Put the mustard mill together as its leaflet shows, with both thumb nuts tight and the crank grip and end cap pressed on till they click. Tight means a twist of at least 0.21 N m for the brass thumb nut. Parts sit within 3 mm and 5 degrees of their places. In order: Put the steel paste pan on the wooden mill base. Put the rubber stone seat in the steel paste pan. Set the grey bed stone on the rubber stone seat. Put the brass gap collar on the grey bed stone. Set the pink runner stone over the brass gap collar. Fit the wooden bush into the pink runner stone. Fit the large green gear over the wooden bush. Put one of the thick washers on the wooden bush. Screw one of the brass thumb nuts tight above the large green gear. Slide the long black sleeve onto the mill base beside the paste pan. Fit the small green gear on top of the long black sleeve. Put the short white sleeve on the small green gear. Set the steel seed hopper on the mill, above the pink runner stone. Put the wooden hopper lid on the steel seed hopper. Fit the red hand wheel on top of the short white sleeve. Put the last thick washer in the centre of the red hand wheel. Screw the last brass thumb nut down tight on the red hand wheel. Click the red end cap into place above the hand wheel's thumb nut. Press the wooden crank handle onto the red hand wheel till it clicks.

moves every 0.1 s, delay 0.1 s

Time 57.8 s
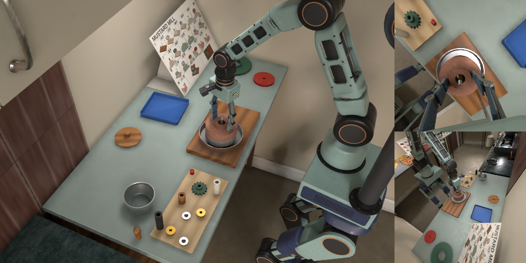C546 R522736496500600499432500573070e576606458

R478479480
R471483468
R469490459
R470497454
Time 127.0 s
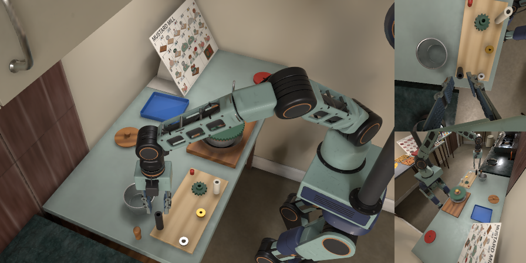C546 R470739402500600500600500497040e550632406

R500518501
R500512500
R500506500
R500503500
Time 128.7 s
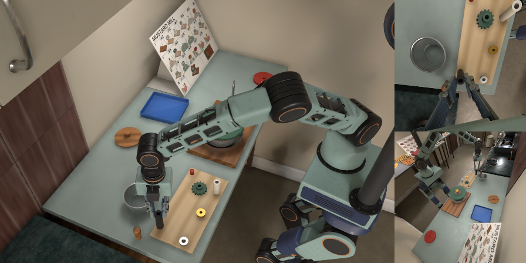C546 R471741403500600500600500497023e549632406

R514468529
R518468538
R520469541
R521471541
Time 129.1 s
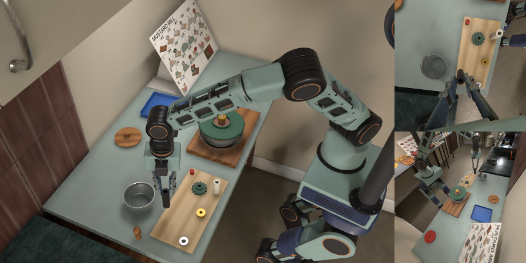C546 R478728417499600500600501497023e558620414

R521472544
R521474544
R521475544
R522476544
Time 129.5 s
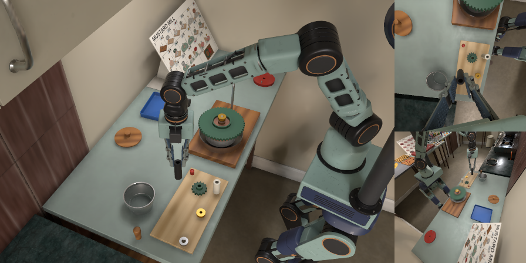C546 R487716437499600500600501497023e567610423

R522476545
R522477546
R522478546e516490514
R522478546
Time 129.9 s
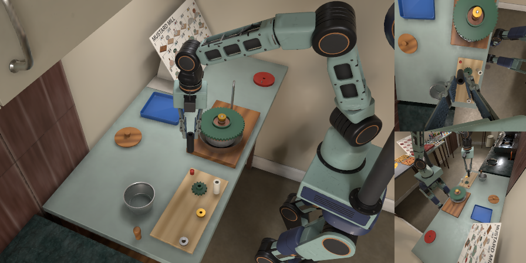C546 R497706457499600499600501497023e575605431

R523479546
R523480547
R522482546
R522482546
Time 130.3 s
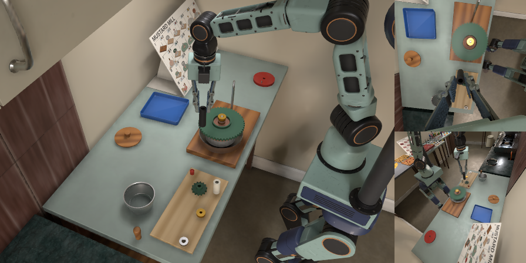C546 R507697477500600499600500497023e581601438

R522483547
R524484548
R524486548
R524487549
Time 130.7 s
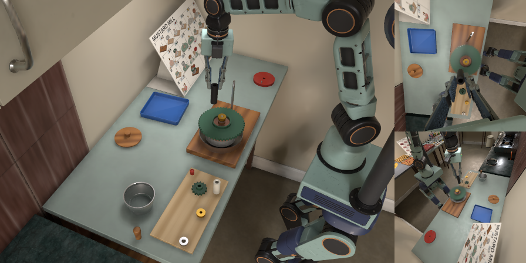C546 R517690498499600499600500497023e583601444

R523490548
R523493548
R522495545e489505512
R517497535
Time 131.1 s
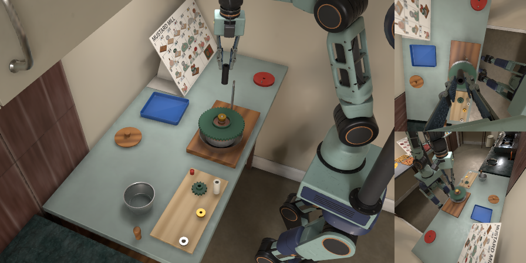C546 R527686519500600499600500497023e580603450

R511500522
R506501512502500499500
R502500505
hold
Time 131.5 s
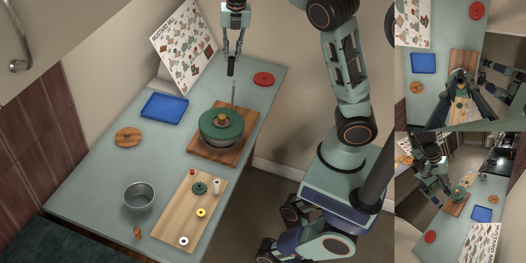C546 R530686525500600500600500497023e578604452

hold
hold
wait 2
R505502496
R510504492
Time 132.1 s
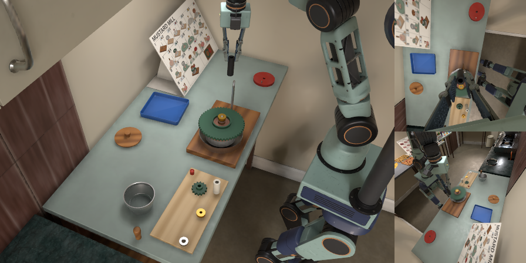C546 R530686525500600500600500497023e579603452

R510507491
R507510494
R503511498
R501513499
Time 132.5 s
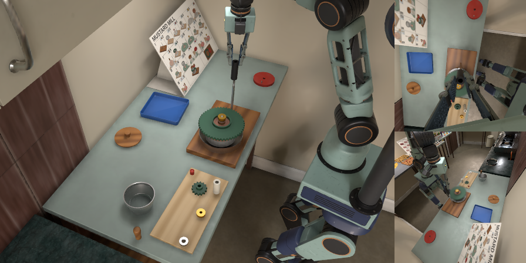C546 R534689522500600501600500497023e582602450

R500520500
R499529500
R500534500
R500535500
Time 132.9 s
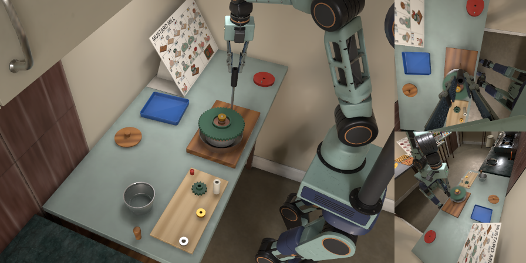C546 R534700522501600500600499497023e578603452

R500536500500500501500
R500537500
R500536500
R500536500
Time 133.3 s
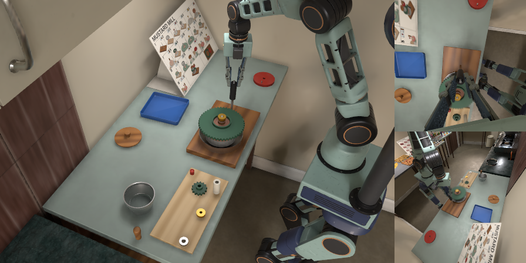C546 R534716522500600500600500497023e572607454

R500535500
R500536500
R500534500e483513507
R500532500
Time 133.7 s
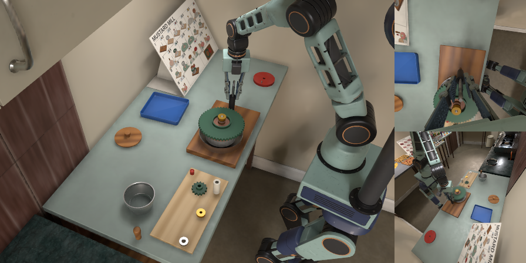C546 R534732522500600500600500497023e565612458

R499523500
R500513500
R500505500
hold
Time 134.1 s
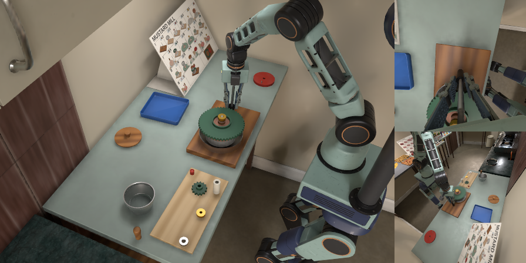C546 R534741522500600500600500497023e561615460

hold
R500501500500500500511
hold
hold
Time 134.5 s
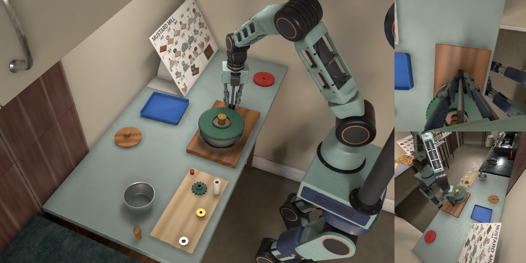C546 R534741522500600500600500497032e561615460

hold
hold
hold
R500491500
R500481500
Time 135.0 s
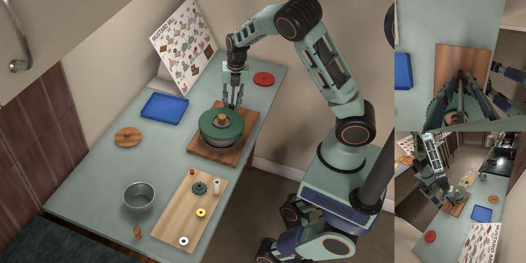C546 R534740522500600500600500497034e562614460

R500467500
R500456500
R500450499
R500449500
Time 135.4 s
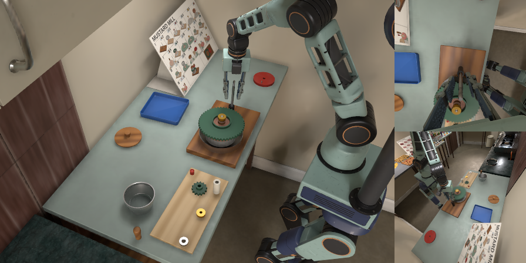C546 R534722522499600500600501497034e570608455

R500451500
R500458497500500499506
R498470486500499499500
R494484474499497500500
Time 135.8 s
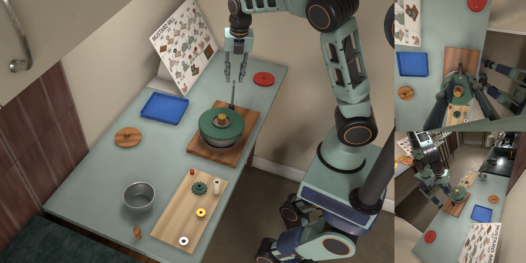C546 R533704519500600501600500497040e579603451

R490497461499494500500
R487506454500492500500
R485512451500491499500
R484516452500491500500
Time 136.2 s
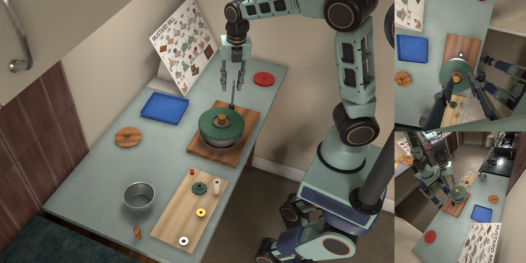C546 R528705501500600501600500508040e587600445

R482519452499491500500
R481520453499491500500
R481522456499491500500e489503487
R481523457499492500500
